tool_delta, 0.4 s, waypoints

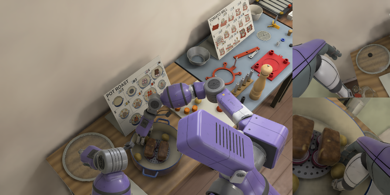R -21 1428 769, 0 100 0, -58 0 -81, 44, tips 15 17 125, 24 76 126, 7 75 126, -10 43 56. L -182 1029 452, 0 100 0, 81 0 -59, 96, tips 15 12 123, 23 -106 124, 6 -106 125, -10 -40 67. Base. Camera 2196, -1 81 58, 100 1 0

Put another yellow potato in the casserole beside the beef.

R501501491500500499501t500499500i500501500m500501500r500498509 Lt500500500i499500500m500500500r500500500 B500500500
